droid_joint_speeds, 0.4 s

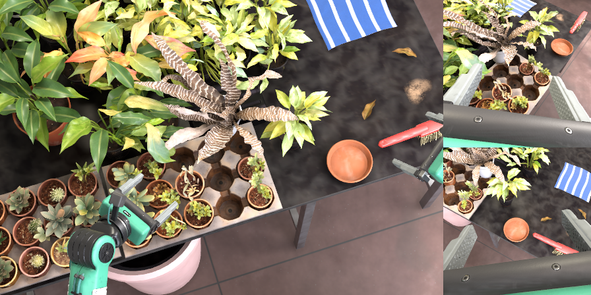R joints 23 60 -10 143 -123 80 13, 491 -269 491, 69 29 -66, 56 -80 23, 110. L joints 14 50 -6 116 85 -61 144, 577 281 415, 51 -69 -50, -83 -55 -10, 87. Torso joints 679. Camera 69 220 1865, 36 -7 -93, -30 -95 -5

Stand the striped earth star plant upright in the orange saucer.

[0.00, 0.00, 0.00, 0.00, 0.00, 0.00, 0.00, 0.00, -0.33, -0.39, -0.11, -0.19, -0.45, 0.52, -0.03, 0.21, 0.000]
